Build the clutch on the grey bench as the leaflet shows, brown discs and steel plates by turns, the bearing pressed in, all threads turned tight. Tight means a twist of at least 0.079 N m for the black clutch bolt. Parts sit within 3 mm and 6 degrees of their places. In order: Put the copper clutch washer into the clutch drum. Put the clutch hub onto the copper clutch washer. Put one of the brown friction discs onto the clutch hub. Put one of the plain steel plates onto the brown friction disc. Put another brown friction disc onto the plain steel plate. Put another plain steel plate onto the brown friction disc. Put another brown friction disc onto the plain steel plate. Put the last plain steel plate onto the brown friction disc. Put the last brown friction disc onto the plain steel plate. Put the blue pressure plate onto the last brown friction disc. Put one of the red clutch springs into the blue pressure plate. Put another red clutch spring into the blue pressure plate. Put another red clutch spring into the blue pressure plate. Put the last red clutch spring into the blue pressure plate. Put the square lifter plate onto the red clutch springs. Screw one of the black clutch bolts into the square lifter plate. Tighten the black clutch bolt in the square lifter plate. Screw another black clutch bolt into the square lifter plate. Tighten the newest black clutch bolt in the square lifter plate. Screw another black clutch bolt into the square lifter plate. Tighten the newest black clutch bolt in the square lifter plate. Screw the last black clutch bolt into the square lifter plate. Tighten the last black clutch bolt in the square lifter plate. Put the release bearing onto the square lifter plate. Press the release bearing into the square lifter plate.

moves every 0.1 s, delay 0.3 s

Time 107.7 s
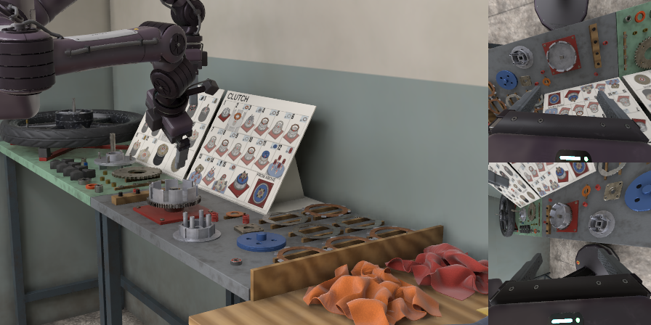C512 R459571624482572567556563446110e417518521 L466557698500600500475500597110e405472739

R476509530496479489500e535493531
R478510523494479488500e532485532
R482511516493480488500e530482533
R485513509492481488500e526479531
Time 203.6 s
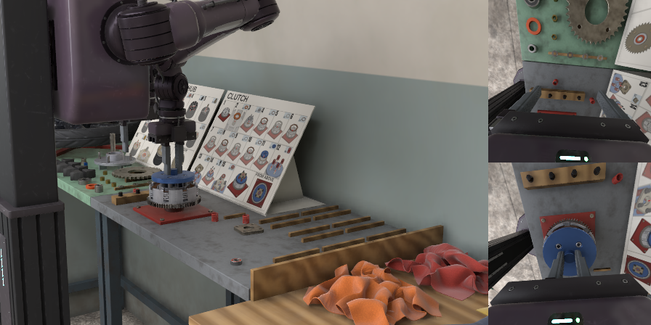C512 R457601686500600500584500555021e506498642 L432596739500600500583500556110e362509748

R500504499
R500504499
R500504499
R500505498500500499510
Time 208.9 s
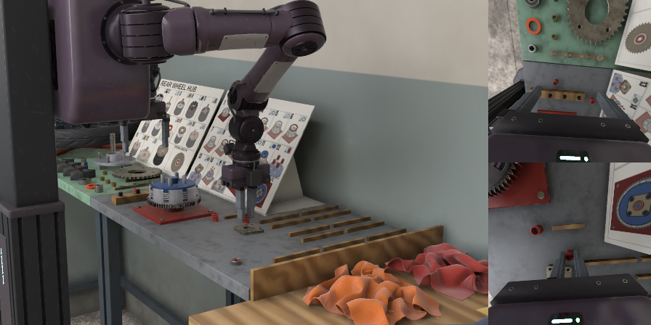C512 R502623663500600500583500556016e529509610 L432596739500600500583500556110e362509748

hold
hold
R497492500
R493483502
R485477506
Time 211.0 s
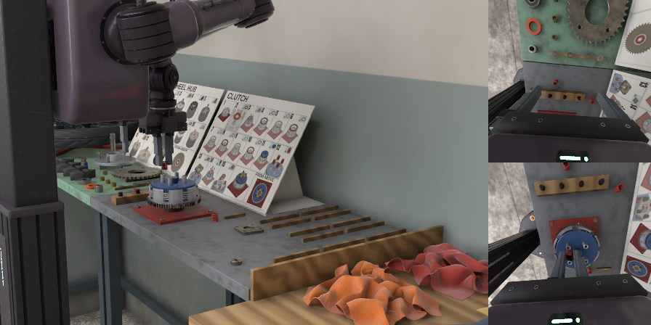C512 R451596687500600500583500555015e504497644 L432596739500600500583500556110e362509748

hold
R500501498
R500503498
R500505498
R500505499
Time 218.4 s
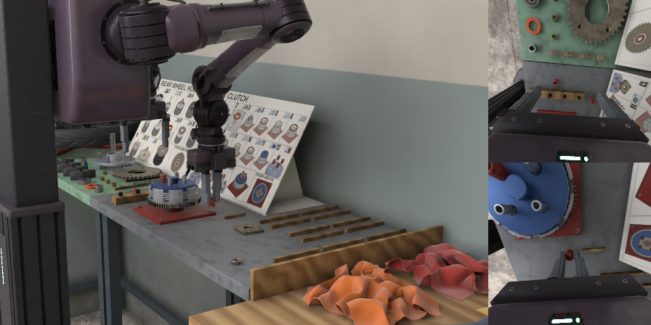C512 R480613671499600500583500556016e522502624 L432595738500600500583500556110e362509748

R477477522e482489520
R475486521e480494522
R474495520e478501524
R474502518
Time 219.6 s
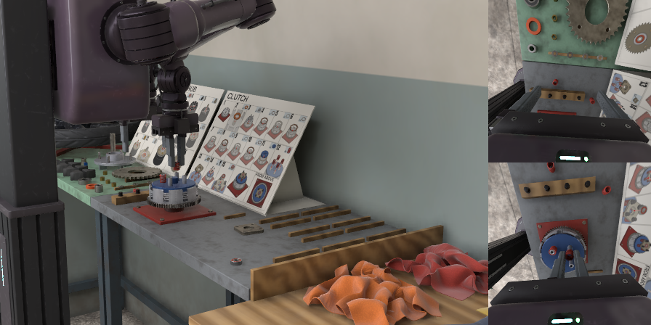C512 R458597692500600500583500556016e504497643 L432596738500600500583500556110e362509748

R500500499
R500503499
R500505499
R500505499
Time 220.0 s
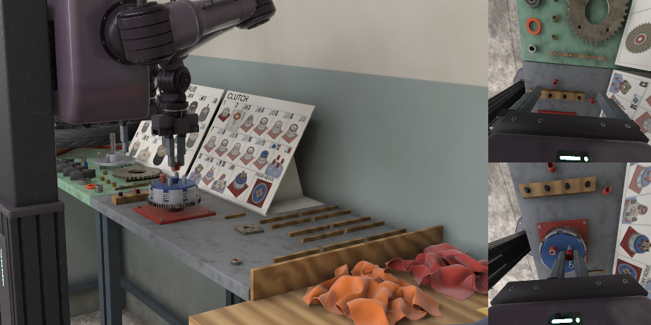C512 R458597692500600500583500556016e504497644 L432596739500600500583500556110e362509748

R500504499
R500505499
R500505499
R500505498
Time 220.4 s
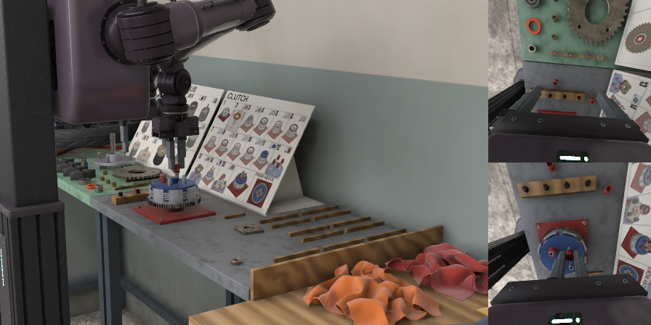C512 R458599692500600500583500556016e504498644 L432596739500600500583500556110e362509748

R500505498
R499503499501500500510
R500501499501500500508
R500500498500500500500
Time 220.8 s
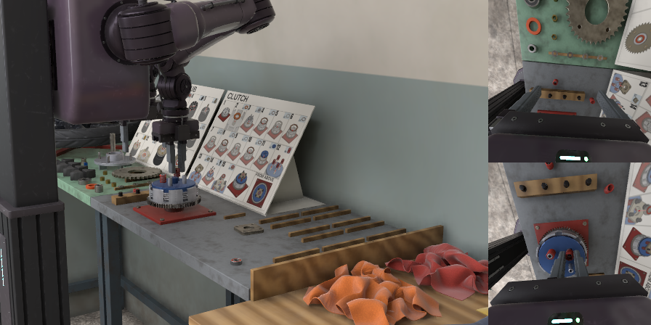C512 R458602692500600500583500556016e504500644 L432596739500600500583500556110e362509748

hold
hold
hold
hold
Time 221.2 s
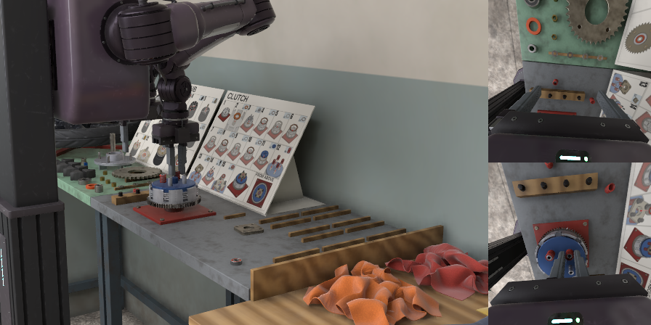C512 R458603692500600500583500556024e504500644 L432596738500600500583500556110e362509748

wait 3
R500497499 L500497499
R500492499e499492501 L500492499e502492501
R500485498e499484501 L500485498e502484501
R500480498e499479501 L500479498e502478501
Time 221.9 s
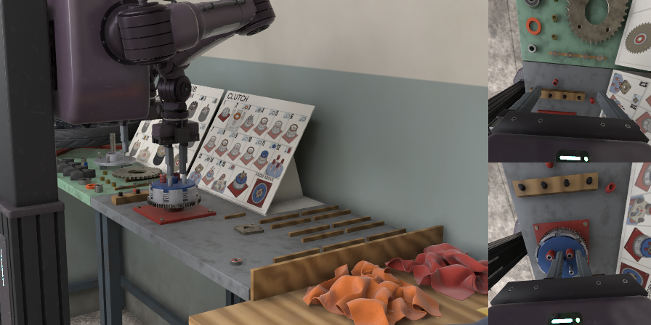C512 R458603692500600500583500556024e504500644 L432595739500600500583500556110e362509748

R499475498e499477500 L499475498e501477501
R499472499e500476500 L499472499e501478500
R500474499e500478500 L500474499e501478500
R500477499e500479500 L499477498e502477501
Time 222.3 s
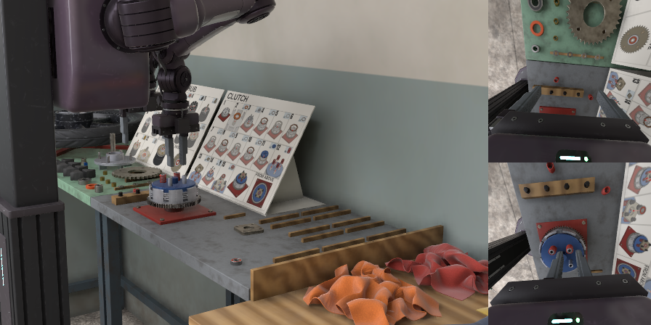C512 R458595692500600500583500556024e504494644 L432588739500600500583500556110e362503748

R500479499e499479501 L500478499e502477501
R500479498e499479501 L500478499e502478501
R499478498e499479501 L500478499e502478501
R499478498e499479501 L499478498e502478501
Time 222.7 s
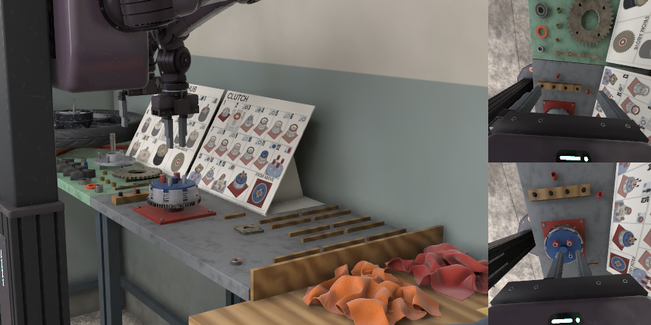C512 R458584692500600500583500556024e504484644 L432577738500600500583500556110e362494748

R500482498e499480501 L499481498e502477501
R500488498e498486502 L499488498e503482501
L500495499
hold
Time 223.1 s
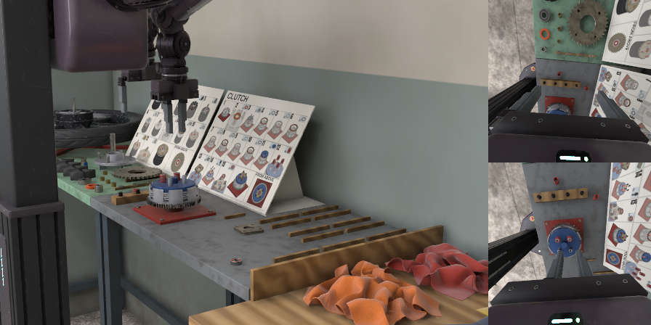C512 R458575692500600500583500556024e504474644 L432568739500600500583500556110e362484748

hold
hold
hold
R502495495 L504505497500500500460
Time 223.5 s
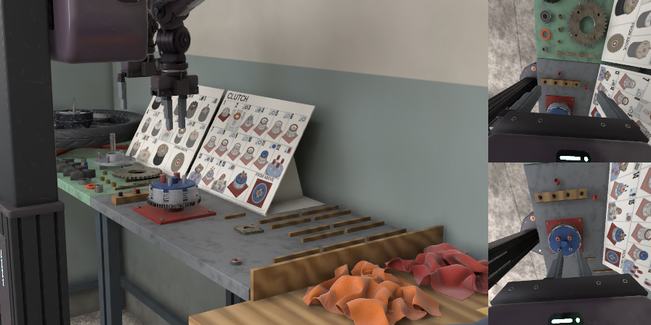C512 R458573692500600500583500556024e504470645 L432566739500600500583500556110e362479748

R504492490 L510513497500500500460
R510497482 L516523496500500500460
R515505473 L522531495e537498513
R519513465 L526536494500500500460e541508513
R521517460 L527538493501500500460e544512510
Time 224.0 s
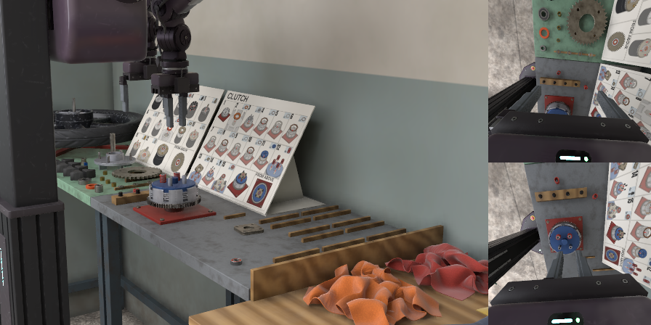C512 R459571690500600500583500556024e506469643 L434569738500600500583500556110e365478750

R521519458 L527539493501500500460e543515507
R521519458 L526538494500500499472e540520502
R521519459 L526539494
R521520459e517505471 L525539495
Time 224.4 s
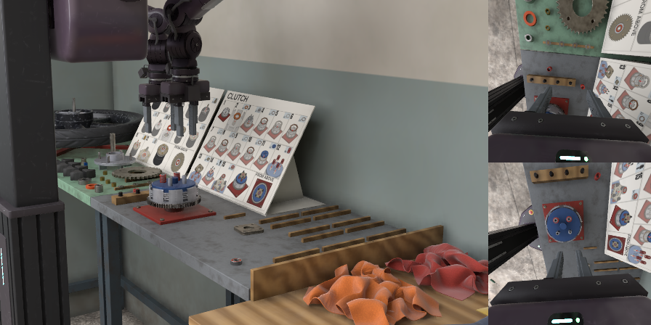C512 R467576677500600500583500555024e515470634 L445585736499600500583501556060e384480755

R522520459 L523537495
R522519460 L519533496
R520518462e516517457 L512525497
R518516465e515527449 L505517498
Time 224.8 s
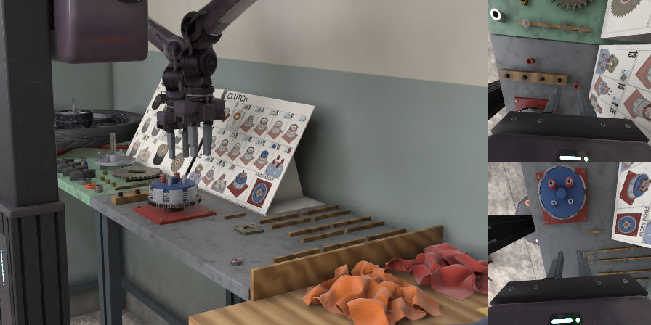C512 R477585658500600500583500556024e524473620 L457603734500600500583501556032e401489755

R513512473500500500500e510525455 L501508499
R508508482e505516469 L500501499
R504503492e501509484
hold
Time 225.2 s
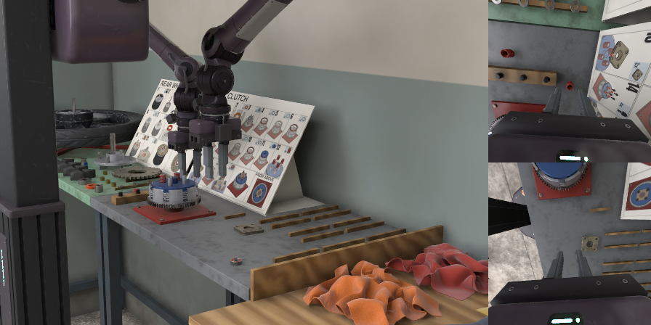C512 R486594642500600500583500556024e531481601 L463615733500600500583500556032e411496753

R500500500
hold
hold
hold
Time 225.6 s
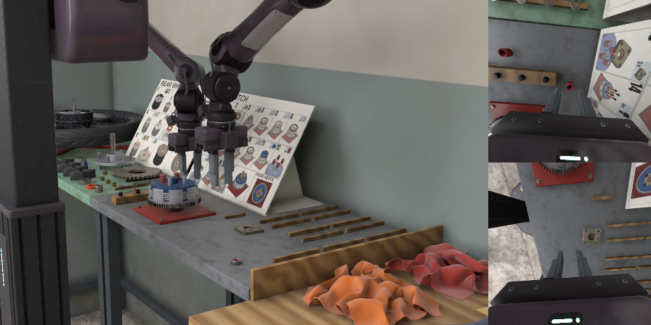C512 R489596637500600500583500556024e532485592 L463616733500600500583500556032e411496753

L499499499500494500500
L499500499500486500500
L499501499501477500500
L499501499501470500500
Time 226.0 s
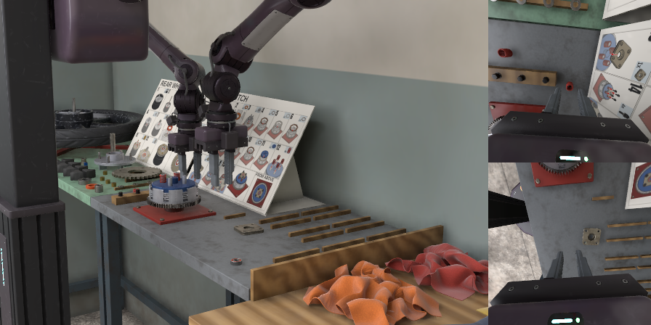C512 R489596638500600500583500556024e532485593 L463616733500600500582500557032e411496753

L499501499500467500500e499506499
L499502499500467500500
L500506499500477500500
L499511499500489500500
